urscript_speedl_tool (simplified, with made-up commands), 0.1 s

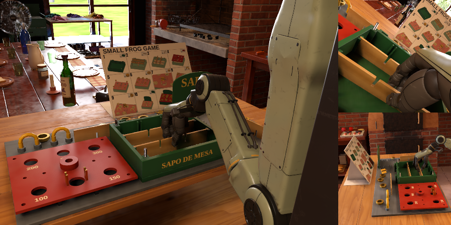R 27 454 841, -6 99 10, -48 -11 87, 1, tips 19 46 149, 31 66 149, 8 66 149, -13 52 68. Base. Camera 522, 1 39 92, 100 -3 0

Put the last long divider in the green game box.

speedl(in_tool([0.001, 0.001, -0.015, 0.00, 0.00, 0.00]), a=5)
rq_move(249)
set_thumb([0.000, 0.000, 0.000])
set_index([0.000, 0.011, 0.000])
set_middle([-0.001, 0.010, 0.000])
set_ring([0.000, 0.000, 0.000])
set_base([0.000, 0.000, 0.00])
